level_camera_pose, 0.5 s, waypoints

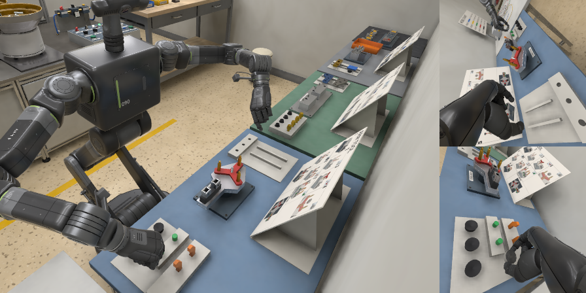R -130 693 384, 0 100 0, 97 0 24, 12, tips 15 28 124, 15 67 125, 6 44 65, -9 40 58, -21 41 53. L 209 608 902, 39 91 -15, 36 0 93, 29, tips 15 -16 125, 15 -77 125, 7 -43 74, -10 -40 66, -22 -39 59. Base. Camera 1613, 5 63 78, 100 -7 0
R467673346500600500597500524012t500500500i500500500m500500500r500500500l500500500 L552652476539591485536500593029t500500500i500500500m500500500r500500500l500500500 B500500500

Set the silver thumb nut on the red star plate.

R483660368500600500576500565000t501510498i501491498m500501498r499502498l500501498 L552652476539591485536500593030i500500499m500499500r500501500
